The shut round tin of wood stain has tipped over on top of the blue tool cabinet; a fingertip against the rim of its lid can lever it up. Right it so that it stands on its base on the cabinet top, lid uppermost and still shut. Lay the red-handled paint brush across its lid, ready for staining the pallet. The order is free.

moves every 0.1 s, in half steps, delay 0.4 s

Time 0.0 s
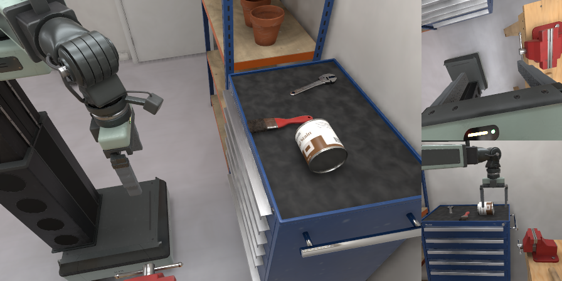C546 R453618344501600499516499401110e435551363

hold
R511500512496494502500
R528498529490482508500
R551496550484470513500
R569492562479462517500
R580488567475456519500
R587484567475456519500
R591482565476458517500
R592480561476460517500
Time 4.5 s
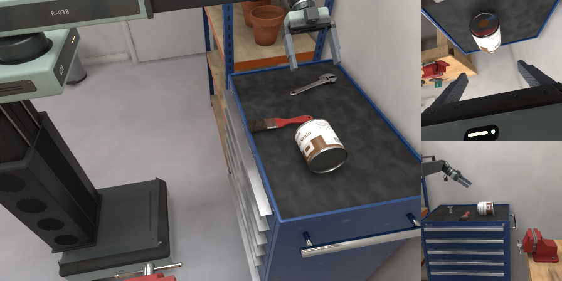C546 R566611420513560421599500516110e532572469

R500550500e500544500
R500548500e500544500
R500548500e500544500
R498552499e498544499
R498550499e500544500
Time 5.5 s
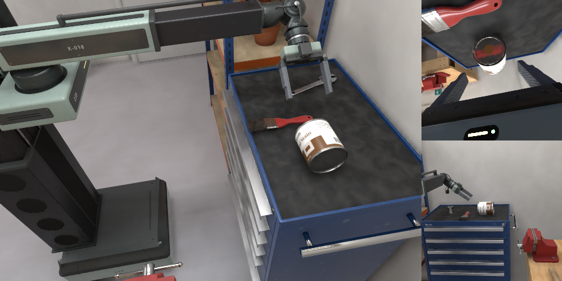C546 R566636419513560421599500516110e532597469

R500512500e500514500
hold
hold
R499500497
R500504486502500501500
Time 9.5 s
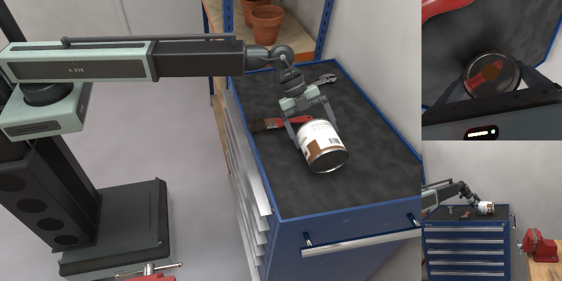C546 R571658398544577453589456511104e516606431

R504482491525508474500
R504482491527510475500
R504482491526510477500
R505482489527510478500
R505482486529510479500
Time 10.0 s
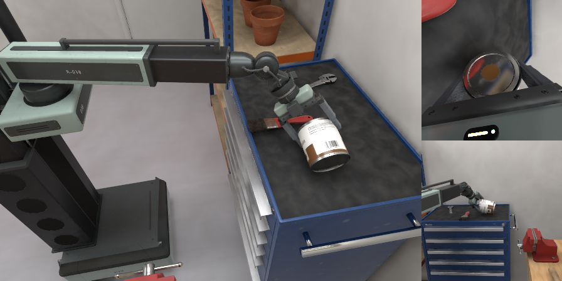C546 R572653397562571466574433495104e505606423

R506484485531512480500
R506484485531514483500
R505486482531514483500
R505486482533514484500
R505488479532516485500
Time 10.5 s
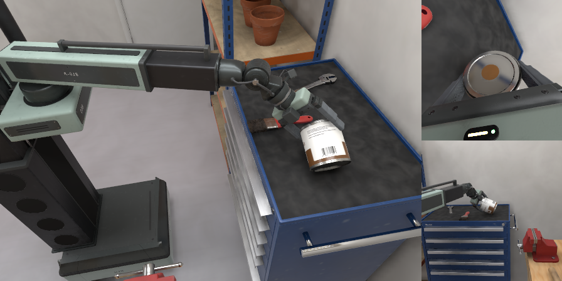C546 R573649393574563477557423470104e499606415

R508488478531516487500
R509490477532516488500
R507492476534516489500
R507494476534518489500
R510496475535518492500
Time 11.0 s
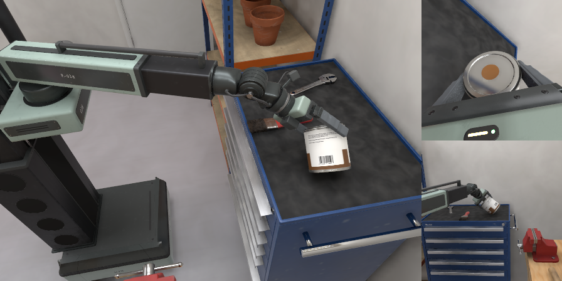C546 R574645388580558483539429442104e496606406

R510498475535518492500
R510502475533520494500
R511504474532520495500
R513506475534520497500
R512508472533520498500
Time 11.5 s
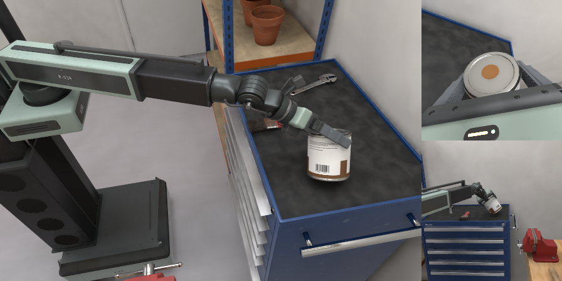C546 R575642381583554487522446419103e496606398

R513510475532520500500
R509514472530520502500
R509516470528520505500
R508516474521516505500
R508516481514512505500
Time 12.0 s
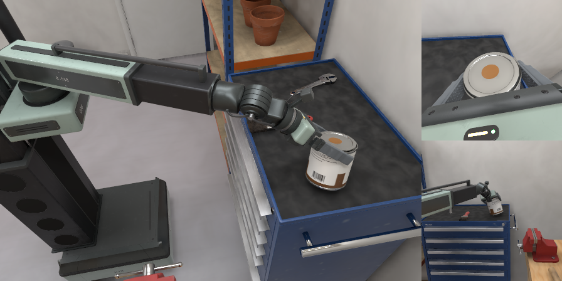C546 R576643374583555489505474403104e498606390

R505514489505506506500
R505514493501502506500
R505514496
hold
R506512499498500506510
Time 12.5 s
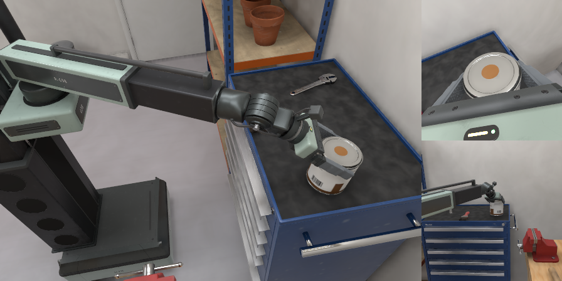C546 R577644368581557492490500400104e500606383

hold
hold
hold
R500506500
R476500503
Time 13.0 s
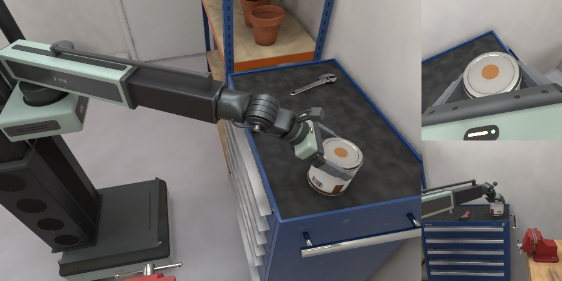C546 R577645367581558491489500401104e500606383

R451502508
R424500516
R408500524
R408500539
R417502554
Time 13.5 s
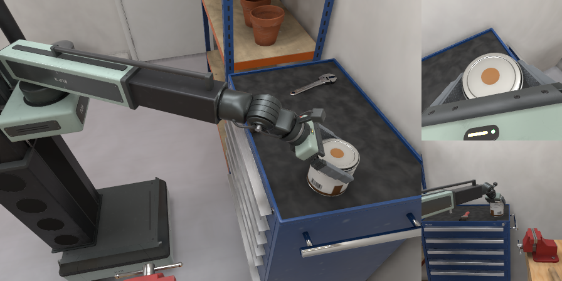C546 R576646367580559491489500401110e499606383

R430512573500494507500
R444524585500488514475
R455532593500484517500
R463534596499482519500
R471534599501480520500
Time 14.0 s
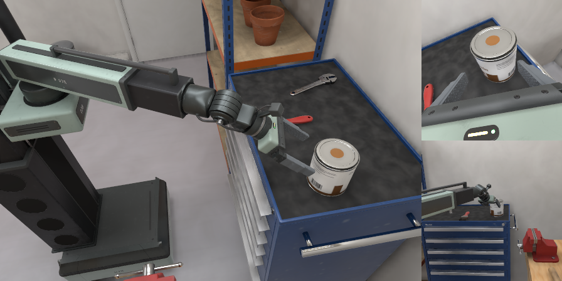C546 R554646375580559491489500401110e477606391

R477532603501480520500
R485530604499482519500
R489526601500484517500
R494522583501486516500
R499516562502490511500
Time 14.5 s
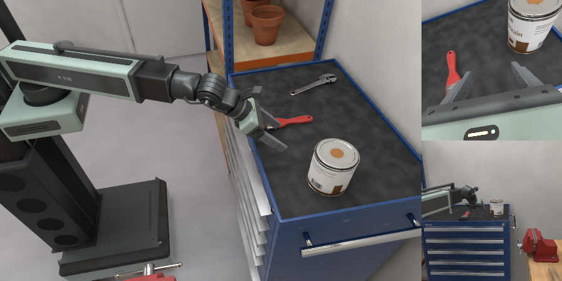C546 R542653399571570501503499400085e470606407

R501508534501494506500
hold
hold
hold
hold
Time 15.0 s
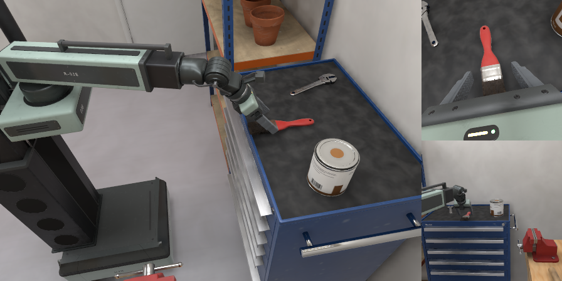C546 R539660424560580510516500401085e474606422

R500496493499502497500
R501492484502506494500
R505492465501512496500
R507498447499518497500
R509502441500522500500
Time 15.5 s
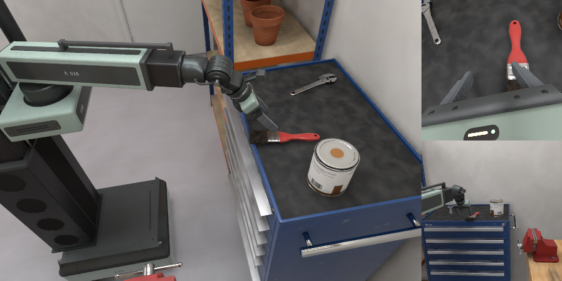C546 R539660424559580510517500401085e474606422

R507506444499520504500
R504514466499512512500
R502524487499506519500
R499528497499502523500
R500526500501500523500
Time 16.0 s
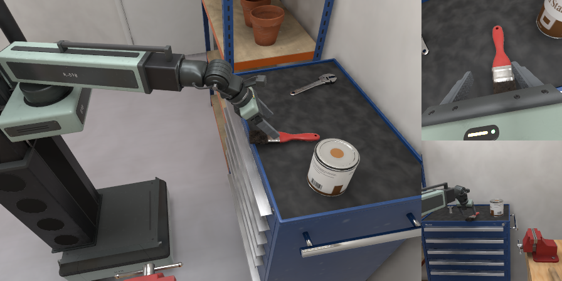C546 R541659414562578503505500400085e474606418

R500520500501500520500
R500512500500500514500
R499506502
hold
hold
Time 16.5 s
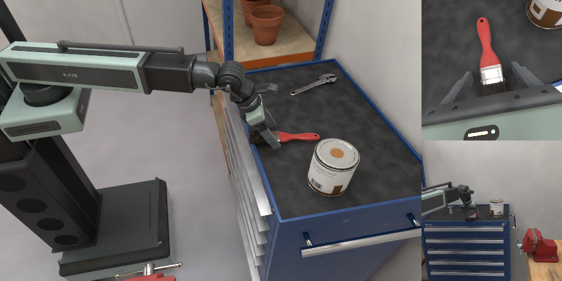C546 R541665409550587500499500400085e483606415

hold
R501500498500500500460
R501500498500500500460
R500500500500500500460
hold
R500500500500500500460
R500500500500500500490
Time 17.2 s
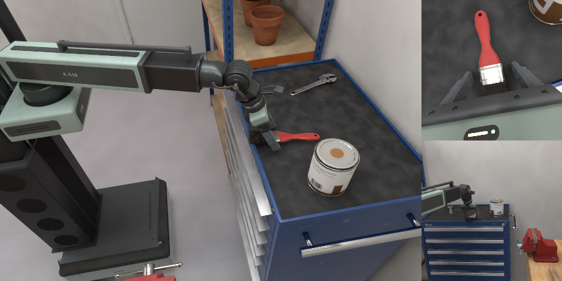C546 R541666409544590500499500400085e487606415

R500500500500500500490
R500500500500500500490
hold
hold
hold
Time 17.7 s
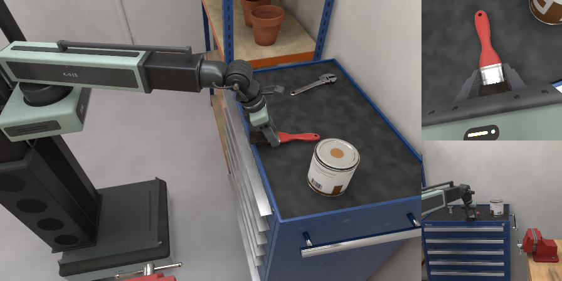C546 R541666409544590499499500400050e487606415

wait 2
R500496500
R500488500e498488499
R500474500e498474499
R498460499e497462501
R498446499e493456500
R500440500e490454500
R500442500e492456502
R500444500e494456501
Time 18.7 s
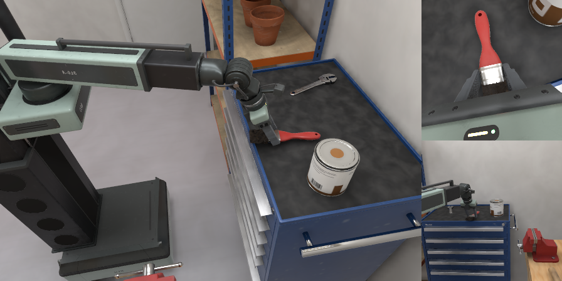C546 R541663409544590500499500400050e487601415

R500444500e497456501
R499444502e497456501
R499444502e497456501
R500446500e500456500
R500446500e500456500
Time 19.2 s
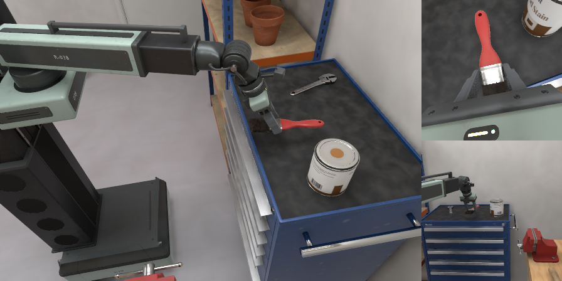C546 R541651409546589499499500400050e486591415

R500446500e500456500
R500452500e503456499
R500464500e508462498
R500482500
hold
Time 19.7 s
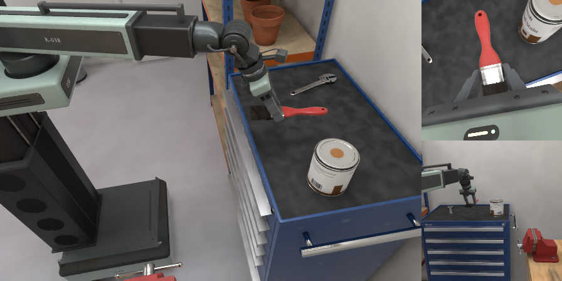C546 R541638409546589499499500400050e486579415

hold
hold
hold
R511498476
R527498450
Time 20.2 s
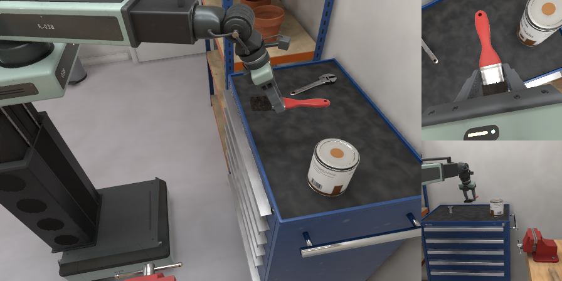C546 R541631409544590500499500400050e487571415

R541500426
R549498415
R552498410
R552498407
R550500406
R548498412
